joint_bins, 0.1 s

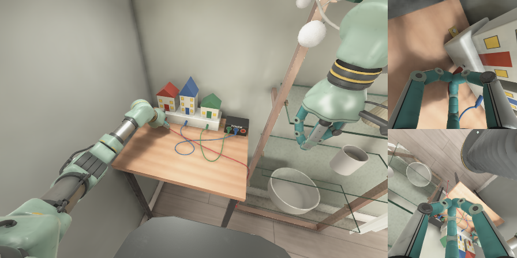R joints 112 41 -86 115 -111 125 114, 410 -180 330, 0 -1 -100, -14 99 -1, 0, tips 0 -9 147, 6 2 148, -7 2 147. L joints 47 29 -34 68 55 -71 -147, 725 315 35, 64 -5 -77, 77 -5 64, 1, tips 0 8 130, 9 -2 133, -9 -2 134. Torso joints 372. Base. Head 12 43. Camera 108 17 612, 71 15 -69, 21 -98 0

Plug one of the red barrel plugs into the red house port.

128 128 128 128 128 128 128 0 128 128 128 128 128 128 128 128 128 129 128 128 126 128 129 127 0 128 128 128 128 128 128 128 128 128 128 128 128 128 128 128
